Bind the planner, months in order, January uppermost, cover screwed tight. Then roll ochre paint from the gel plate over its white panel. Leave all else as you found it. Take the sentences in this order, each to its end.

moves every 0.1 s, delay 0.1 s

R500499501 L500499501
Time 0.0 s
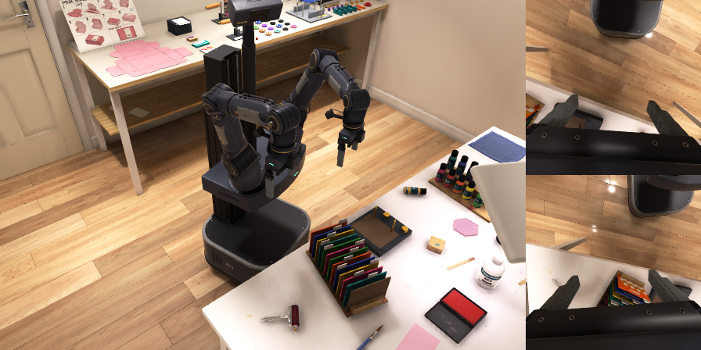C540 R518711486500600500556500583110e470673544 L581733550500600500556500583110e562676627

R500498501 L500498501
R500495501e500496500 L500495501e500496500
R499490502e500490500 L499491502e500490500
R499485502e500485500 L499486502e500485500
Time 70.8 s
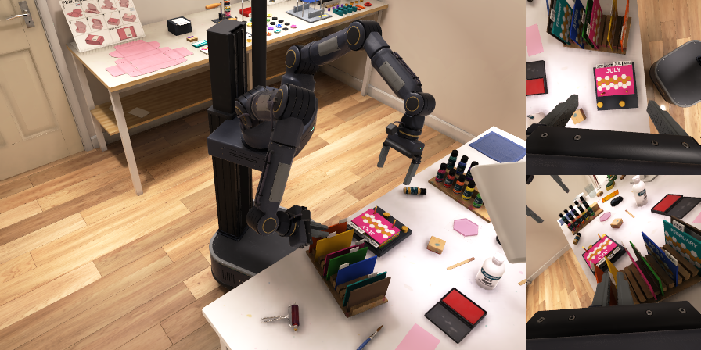C540 R552735459579553530513533407010e524639483 L607715503479594474455514588110e586634585

R494510467478483506500
R495511471480485505500
R495510475483488505500
R496507484489492503500
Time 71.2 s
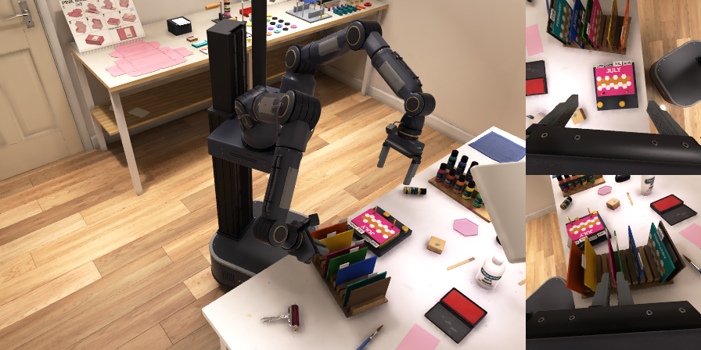C540 R550739446568568529534507406010e527643482 L607715503479594474455514588110e586634585

R498503492494496502500
hold
R500500501499500500500
hold
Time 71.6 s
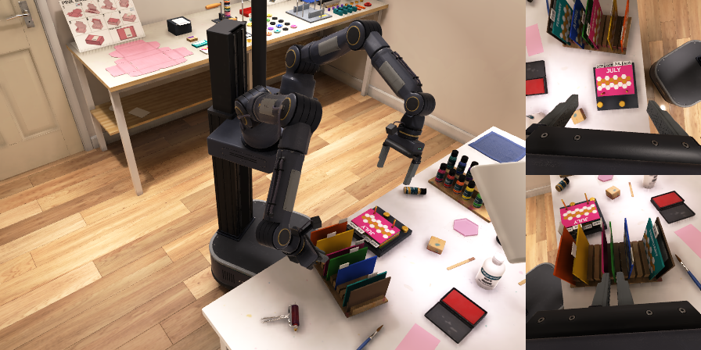C540 R549741442564572527539500408010e528645481 L607715503479594474455514588110e586634585

hold
R501500503
R504503504
R510510506
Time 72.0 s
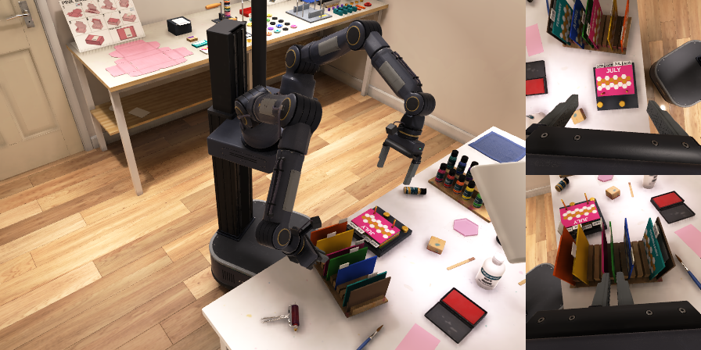C540 R549741443565571527539500408010e528645481 L607715503479594474455514588110e586634585

R515516508
R518520509
R517519509
R513513507
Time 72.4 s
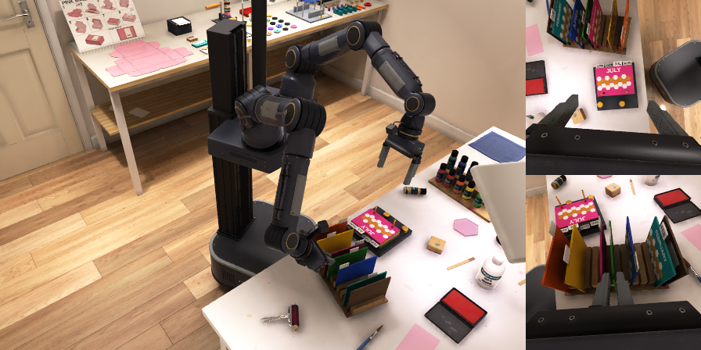C540 R556749445564571527539500408010e531648481 L607715503479594474455514588110e586634585

R507507504
hold
R500500502499500500490
hold
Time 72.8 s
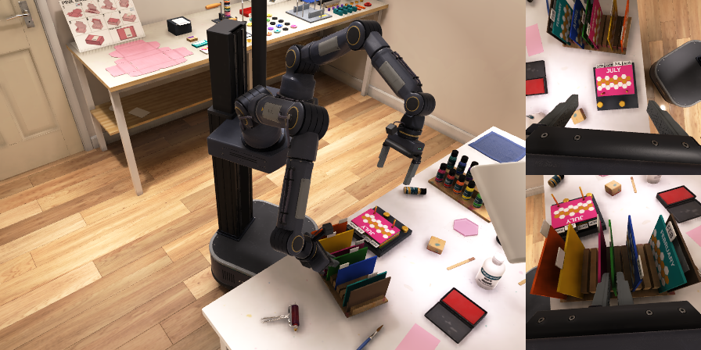C540 R558752446565571527539500408010e533650481 L607715503479594474455514588110e586634585

hold
hold
hold
hold
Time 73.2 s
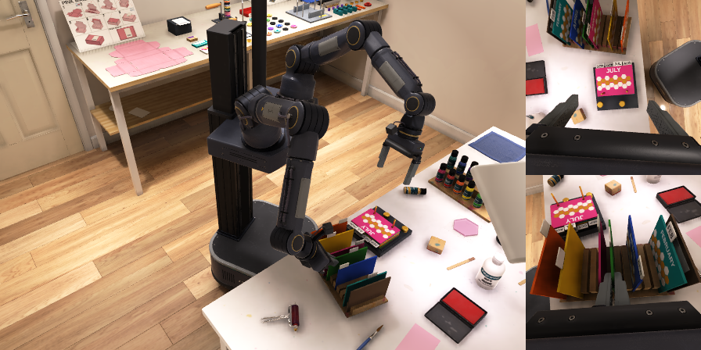C540 R558752447564572527539500408003e533650481 L607715503479594474455514588110e586634585

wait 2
R500498501
R498495500
R495488499e501496502
R489474497
R483460495501501499500
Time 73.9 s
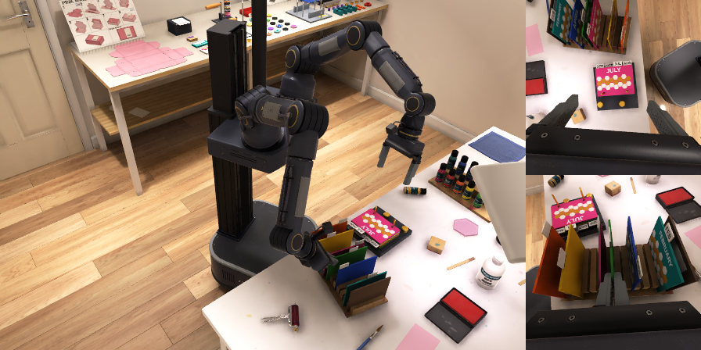C540 R557750446564572527538500408003e533649481 L607715503479594474455514588110e586634585

R477447492505504498500
R474441491510507498500
R476442492515511496500e479484502
R480449495520515494500
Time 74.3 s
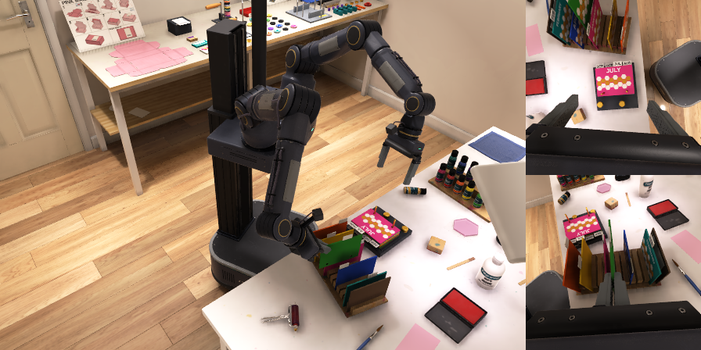C540 R549730443567569528533505406003e526638484 L607715503479594474455514588110e586634585

R491468505523517493500
R504487517524517493500
R518503531524518493500
R526512541525518493500
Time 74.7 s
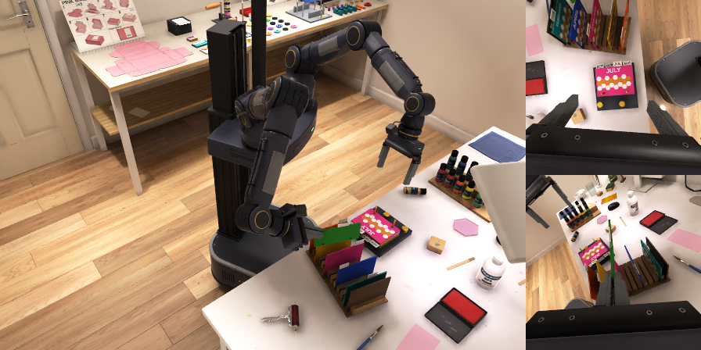C540 R545716444579554530514532406003e519635484 L607715503479594474455514588110e586634585

R531516546524518494500e511502502
R532518547525518494500e513505501
R532518546524518494500e513508499
R533518545524517493500e512513496
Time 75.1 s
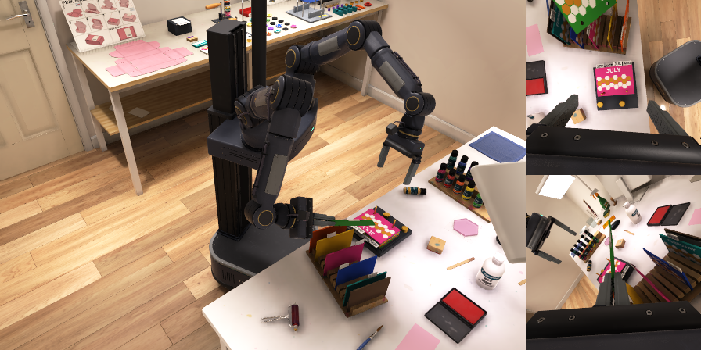C540 R557723461590536523495563422003e523635485 L607715503479594474455514588110e586634585

R535518545524518493500e515517495
R535519545524518493500e516523493
R535519544524518494500e519528493
R535519543523517494500e521533493
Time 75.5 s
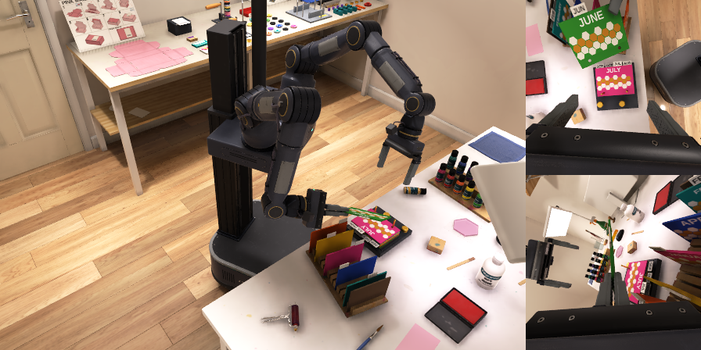C540 R571730479597521509486586451003e528642483 L607715503479594474455514588110e586634585

R532518539521516494500e522534494
R527516532518514495500e519534496
R519511522513509497500e514525499
R511505512507505498500
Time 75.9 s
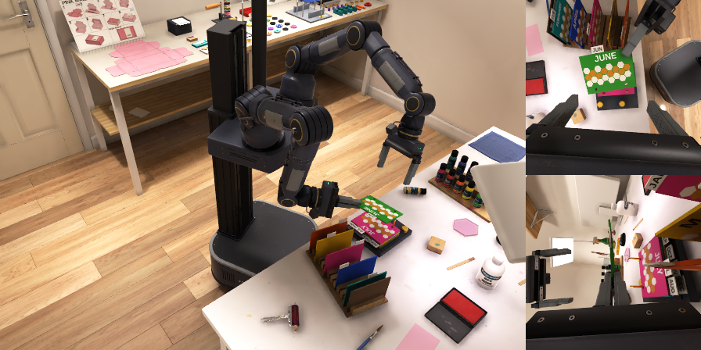C540 R585738495599513491485597483003e537656481 L607715503479594474455514588110e586634585

R503501505
hold
R499499501
hold
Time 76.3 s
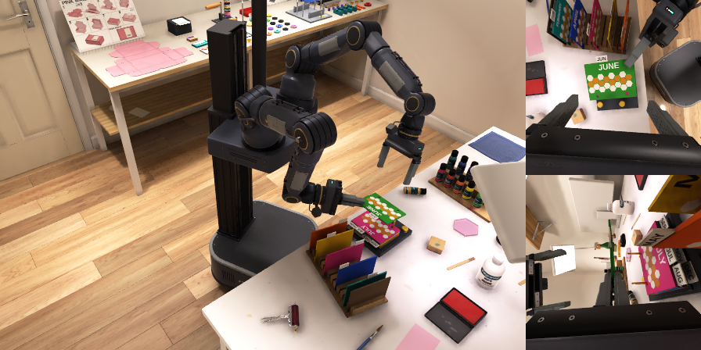C540 R587740498598512488486599490003e539659480 L607715503479594474455514588110e586634585

hold
R500500501
R499502501
R499506500
R499511500
R499514501
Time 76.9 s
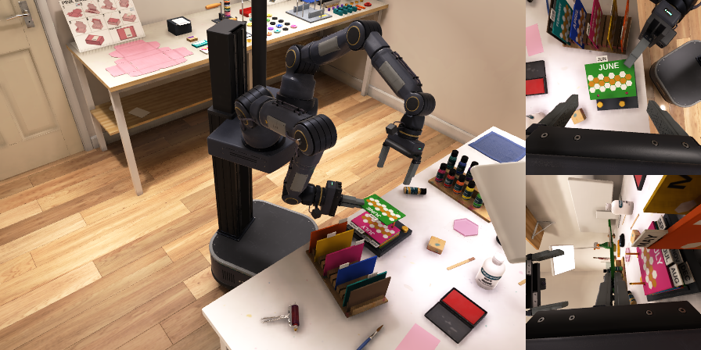C540 R587742497598512488486598490003e539660480 L607715503479594474455514588110e586634585

R499515501
R499516501
R500516501
R500517501
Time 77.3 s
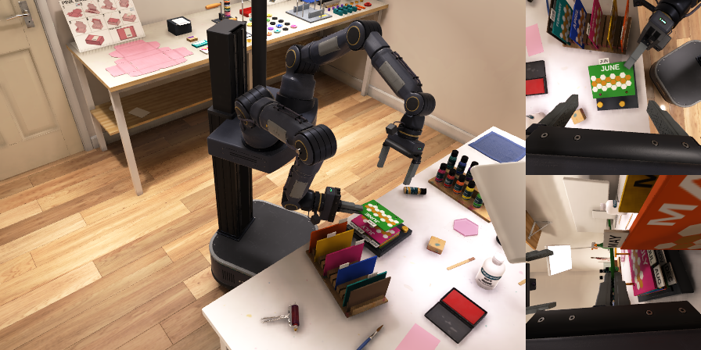C540 R587749497598512488486598489003e539667479 L607715503479594474455514588110e586634585

R499516501e504517500
R499514501
R500511501
R500507501
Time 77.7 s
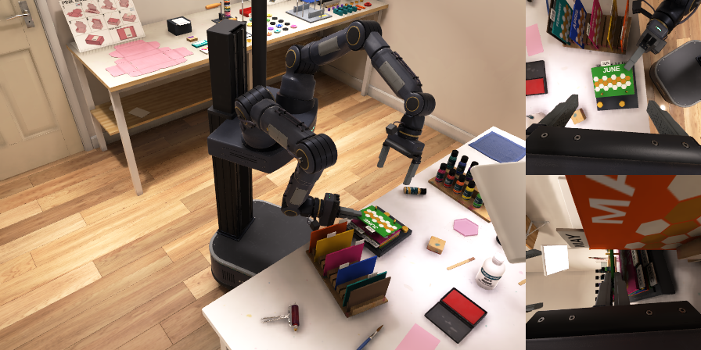C540 R587755497598512488486599489003e541675478 L607715503479594474455514588110e586634585

R499503501500500500510
R499501501500500500507
hold
hold
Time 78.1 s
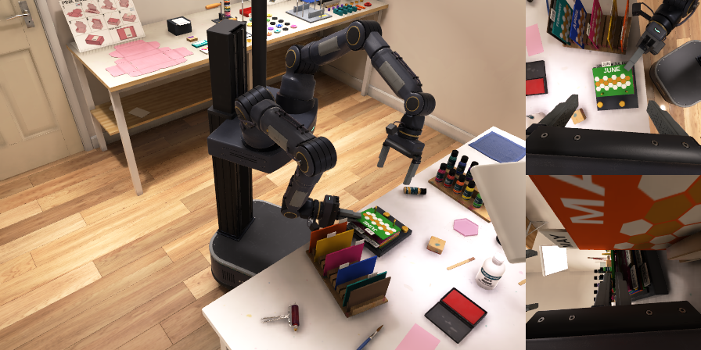C540 R587757497598512488486599490011e540677478 L607715503479594474455514588110e586634585

hold
R497498502
R493498503
R483497503
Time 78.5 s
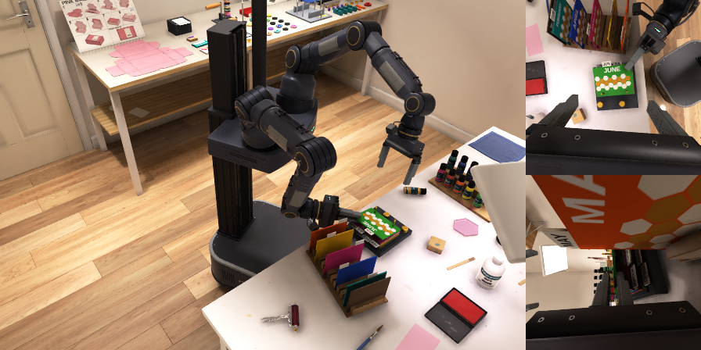C540 R586757497598512488486599490010e540677478 L607715503479594474455514588110e586634585

R473496504
R467495505e478503488
R467494505e473504487
R473495503498498500500e476500489
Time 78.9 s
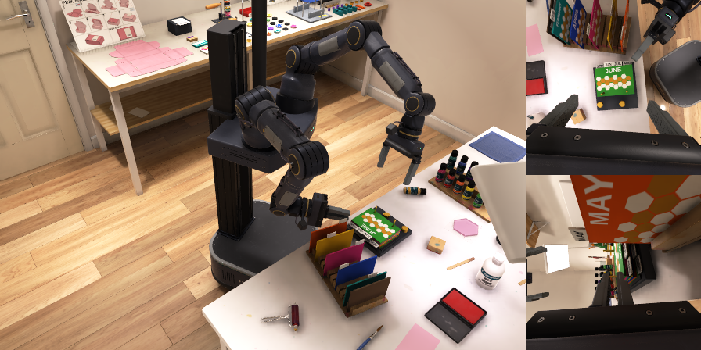C540 R576756499598513487486598490010e535678475 L607715503478594474455514588110e586634585

R481495500495496501500e482495493
R485495496490493502500e485488495
R485494492485489504500e490480498
R483492489481486505500e498474502
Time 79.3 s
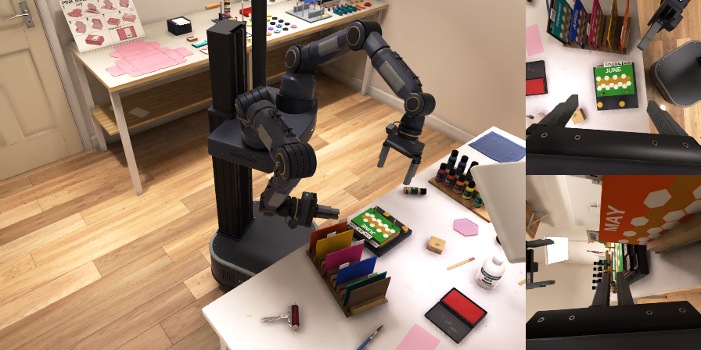C540 R568754498599514493485597479010e527676472 L607715503478594474455514588110e586634585

R482490488478484505500
R481491488477483506500
R481490488477483506500
R480489488477483506500
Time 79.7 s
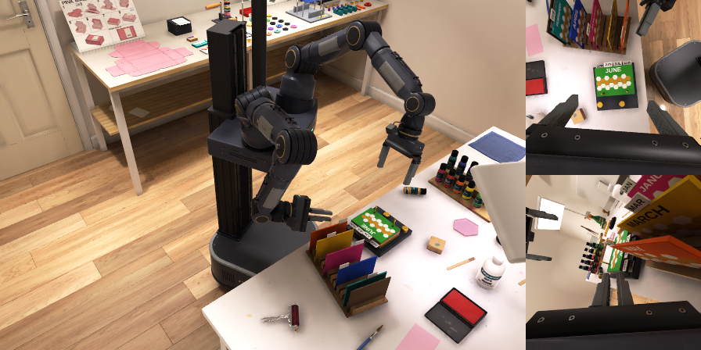C540 R560750492597523510486584448010e526665473 L607715503478594474455514588110e586634585

R480489488477483506500
R480490488477483506500e504475510
R481491487477483506500e506477511
R481491486477483506500
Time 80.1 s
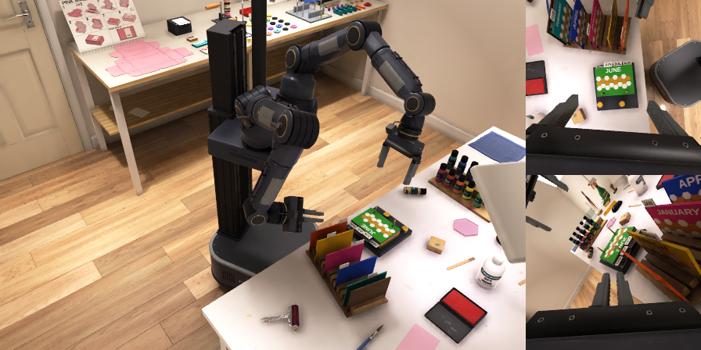C540 R552746487590536524496561421010e527653477 L607715503479594474455514588110e586634585

R482491486478483506500
R482491485477483506500
R483492483477483506500
R484493482478483506500
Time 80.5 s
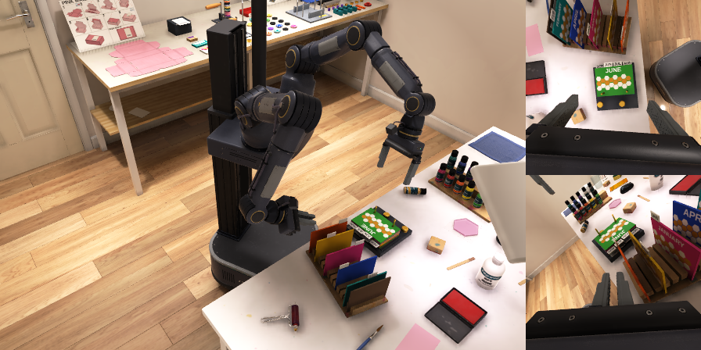C540 R544743480580553530513533406010e528643482 L607715503479594474455514588110e586634585

R485494481478484506500e505486511
R487495481480486505500
R490496484483488504500
R494498489489491503500
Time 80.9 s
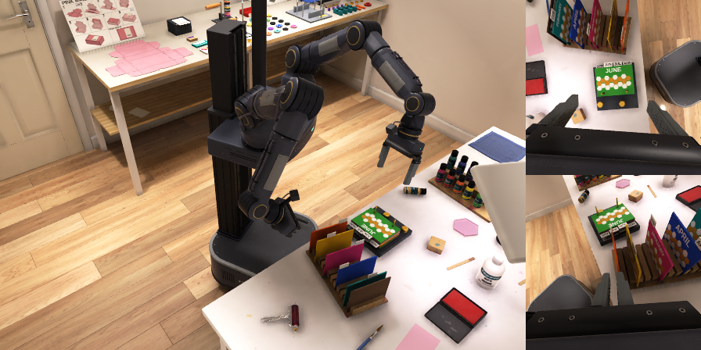C540 R539741472568567528533506406010e529637486 L607715503479594474455514588110e586634585

R497499495494495502500
R499499498
hold
hold
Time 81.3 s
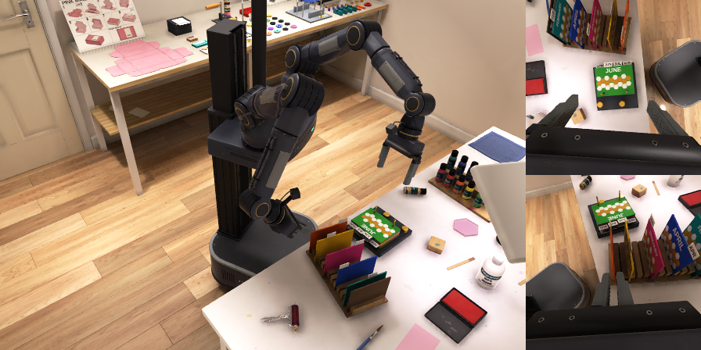C540 R538741469565571527539500408010e529635487 L607715503479594474455514588110e586634585

R501501502
R504504504
R510510506
R516516508500500499500
R519520509
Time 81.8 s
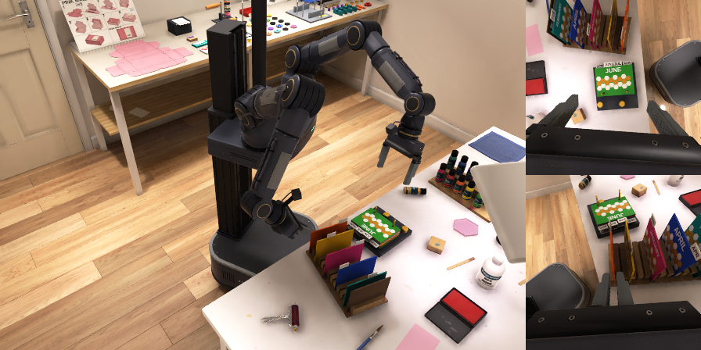C540 R539743470565571527538500408010e530636487 L607715503479594474455514588110e586634585

R518519509
R513513507
R507507505
hold
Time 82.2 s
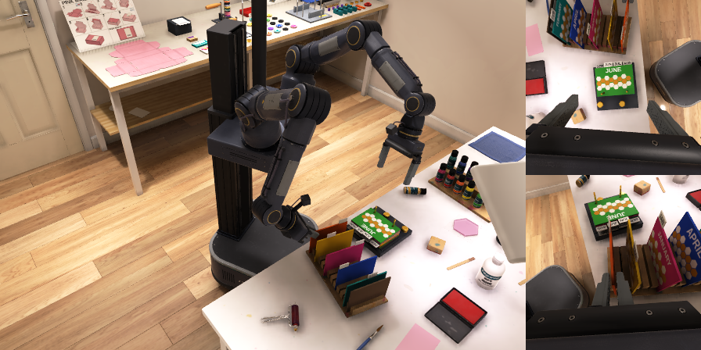C540 R547751473566571527539500408010e534641486 L607715503479594474455514588110e586634585

R500500501500501500490
hold
R500499501500500500500
hold
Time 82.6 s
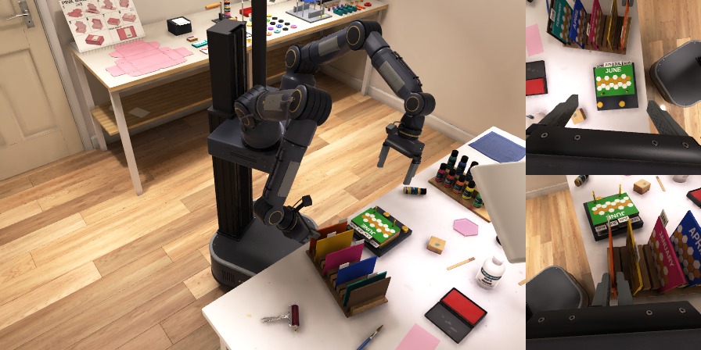C540 R547751473566571527538500407010e534641486 L607715503479594474455514588110e586634585

hold
R499499501
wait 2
R500498501
R499495501
R499488501e501493506
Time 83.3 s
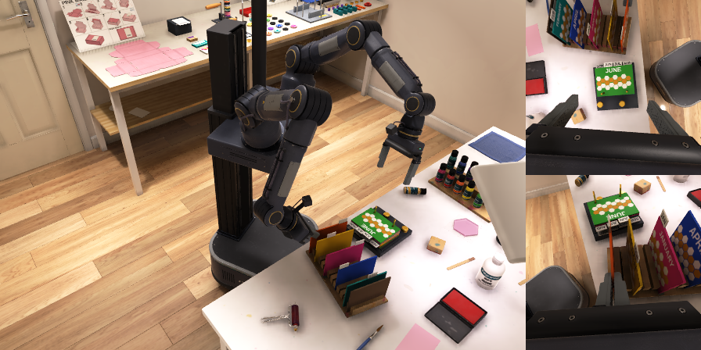C540 R547751473566571527538500408003e534641486 L607715503479594474455514588110e586634585

R498472501e498480513
R498455501501501500500e492467520
R497441500505504498500e485459524
R498436501510507497500e481461525
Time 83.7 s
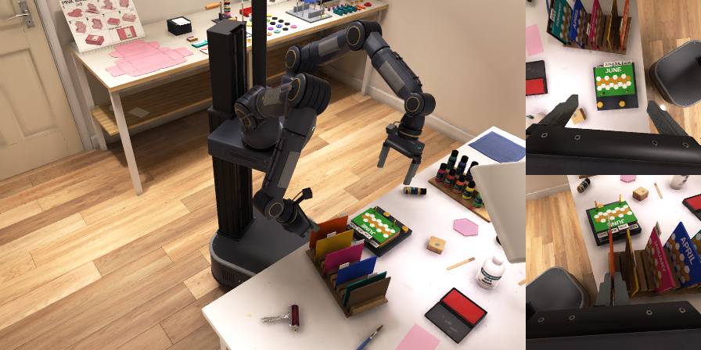C540 R547741473566571527538500407003e533633491 L607715503479594474455514588110e586634585

R502445504516511495500e482472518
R509459507520515494500e487484510
R518480511523517493500e497500499
R524499514524517493500
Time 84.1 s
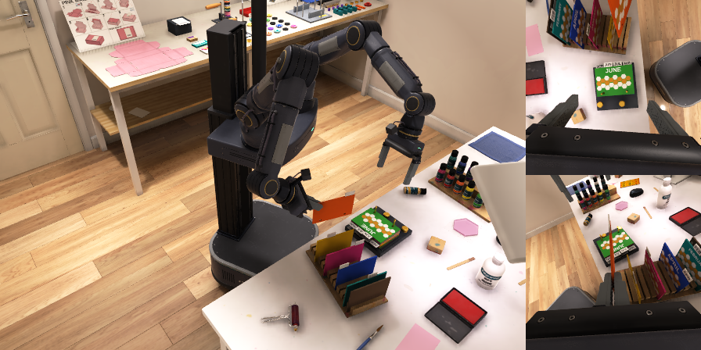C540 R548719474574561529524517404003e526621499 L607715503479594474455514588110e586634585

R527511517525518493500
R527515517524518493500
R527516518524519493500
R527517517524519494500
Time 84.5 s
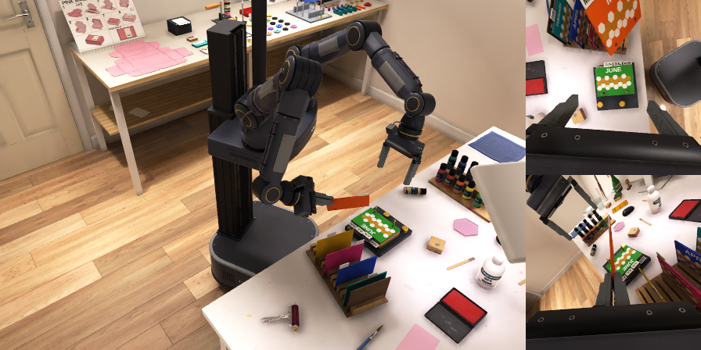C540 R558722480586543527504548412003e529627494 L607715503479594474455514588110e586634585

R527516517524518494500
R528516518524518493500e515529486
R527515517523518493500e515530488
R527516518524518493500e514531488
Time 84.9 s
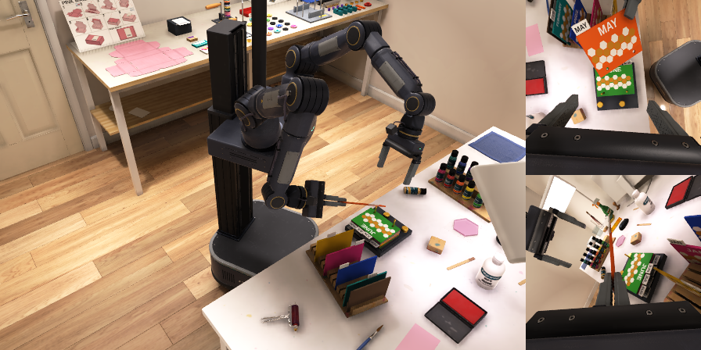C540 R570729486595527516489575435003e533638488 L607715503479594474455514588110e586634585

R526516517524517494500e512532490
R526515517524517494500e512533492
R523514516521516494500
R520512514518514495500
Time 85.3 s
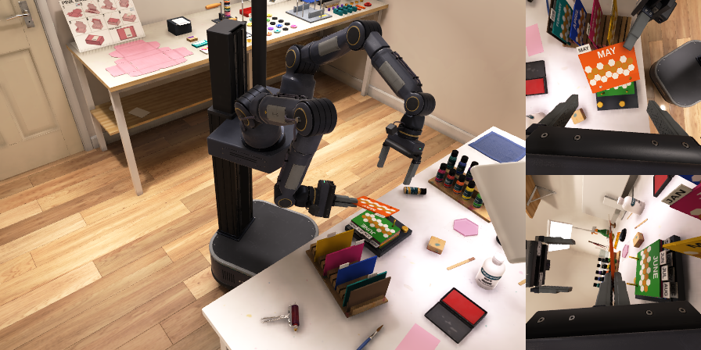C540 R581736493599516498485594468003e539651484 L607715503479594474455514588110e586634585

R513508510512510497500
R507503506506505498500
hold
R501499501501500500500
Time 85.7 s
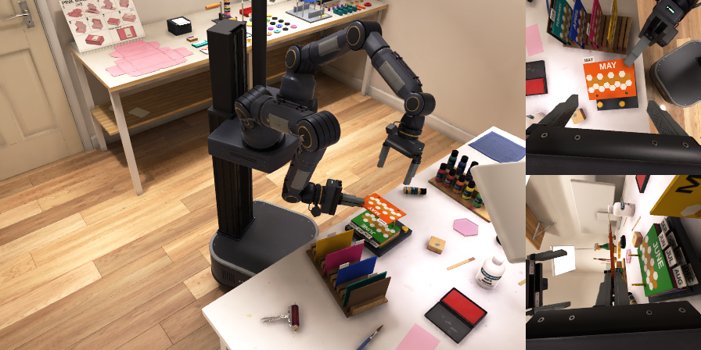C540 R587740497598512486486598489003e541659482 L607715503479594474455514588110e586634585

hold
hold
R499501501
R498502501
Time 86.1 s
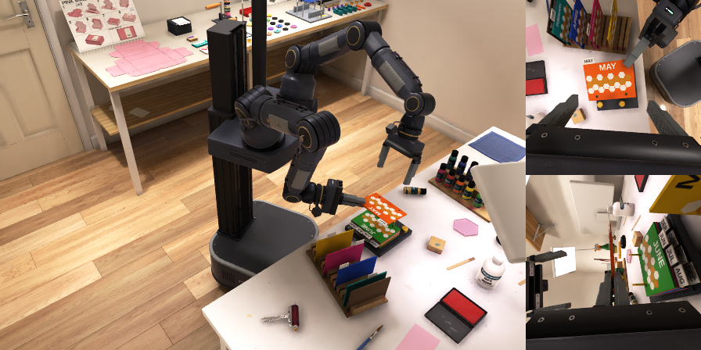C540 R588740497598512486486599490003e541659482 L607715503479594474455514588110e586634585

R497506501
R497510502
R498515502
R499516501
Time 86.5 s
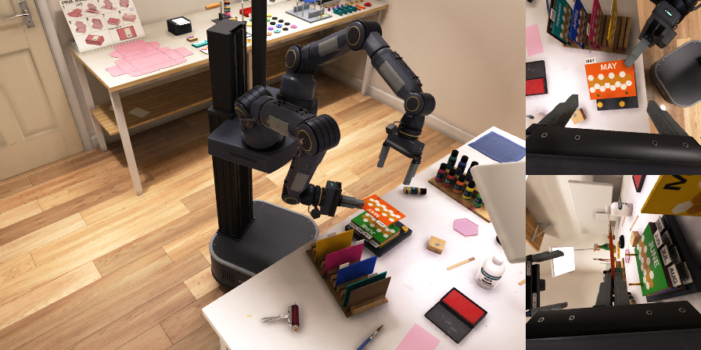C540 R587743497598512486486599490003e541662481 L607715503479594474455514588110e586634585

R499516501e505518499
R499515501e505517500
R500515501e504516500
R500515501
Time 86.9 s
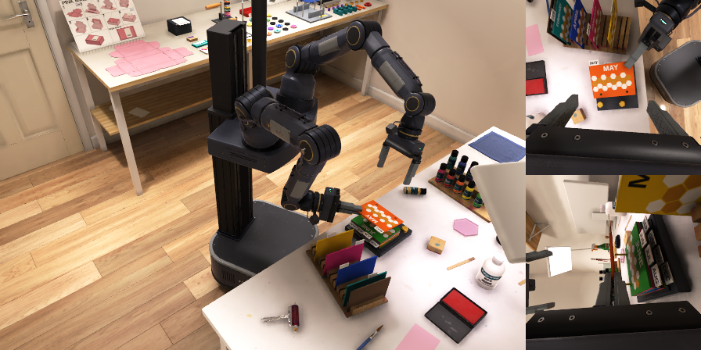C540 R587749497598512486486599490003e543670480 L607715503479594474455514588110e586634585

R500513501
R499510501
R499506501
R499503501500499500510
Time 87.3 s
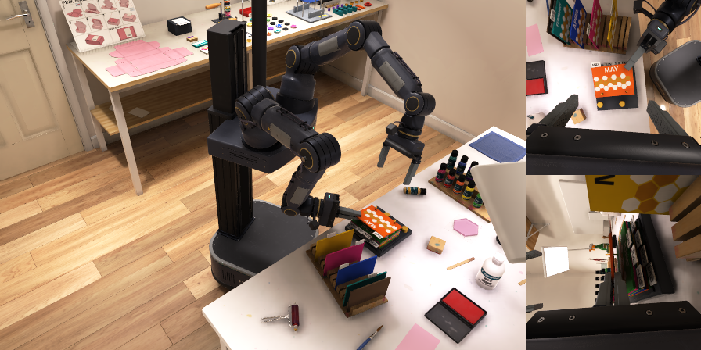C540 R587755497598512486486599490003e543675480 L607715503479594474455514588110e586634585

R500500501500499500507
hold
hold
R499499502
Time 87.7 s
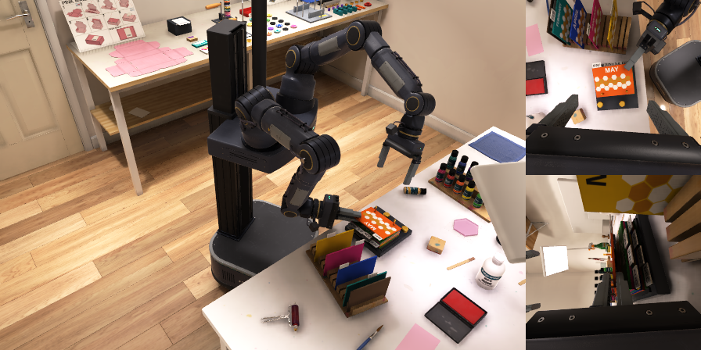C540 R587756497598512487486599490013e543676480 L607715503479594474455514588110e586634585

R497499502
R492499502
R482497503
R473496505e477505487
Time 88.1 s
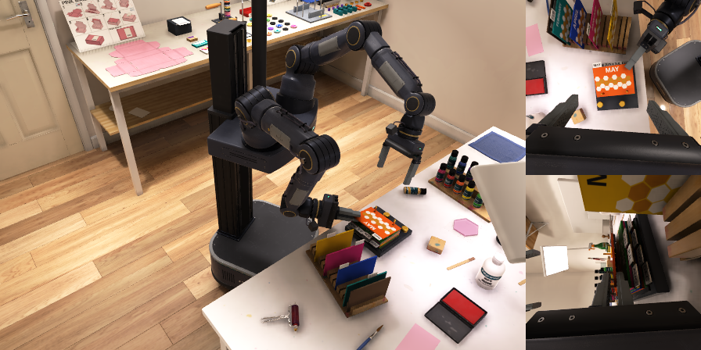C540 R586756497598512487486599490010e543676480 L607715503479594474455514588110e586634585

R468495506e462505480
R467494505499500499500e462504481
R474493501498499500500e470499488
R482491496495497501500e477489492
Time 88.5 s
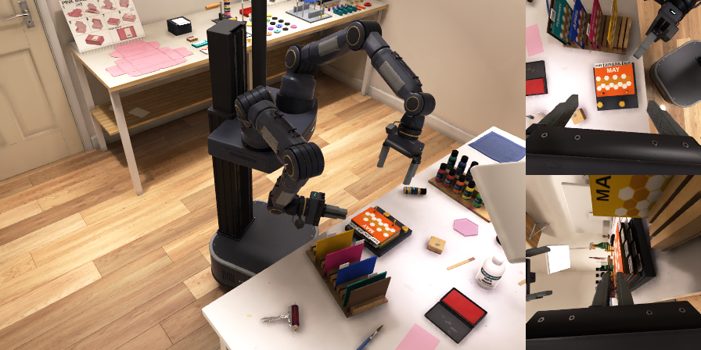C540 R574754499598512487486599490010e530678473 L607715503479594474455514588110e586634585

R489485487490492502500e486471497
R491479478485488504500
R491477471481485505500
R490475467478484506500
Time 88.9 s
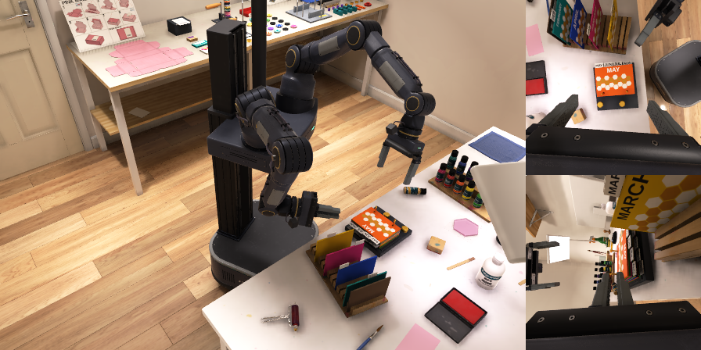C540 R568749494599514494485596476010e524668472 L607715503479594474455514588110e586634585

R489477466477483506500
R490479464476483506500
R490484465477483506500e502474512
R490487464477483506500e504480511
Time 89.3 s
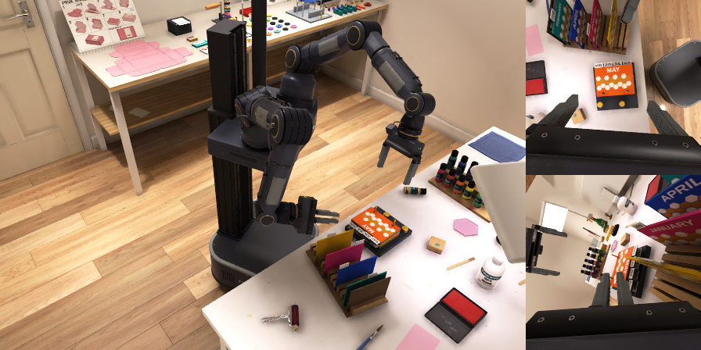C540 R564740479596523512487582444010e523650477 L607715503479594474455514588110e586634585

R491490466477483506500
R491492465477483506500
R491495465477483506500
R491498465477484506500
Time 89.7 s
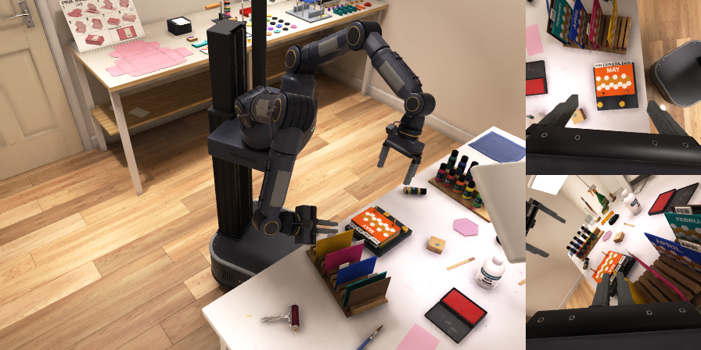C540 R560736464589538525498558418010e524643480 L607715503479594474455514588110e586634585

R491500465477483506500
R491503465478483506500
R491505465478484506500e507512496
R491508465477484506500
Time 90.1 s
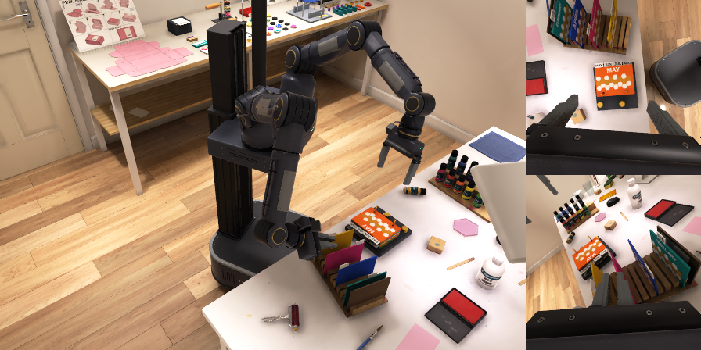C540 R556736449578554531516530406010e524644480 L607715503479594474455514588110e586634585

R493508469479485505500
R494508475483488504500
R495505484489492503500
R497503492494496501500
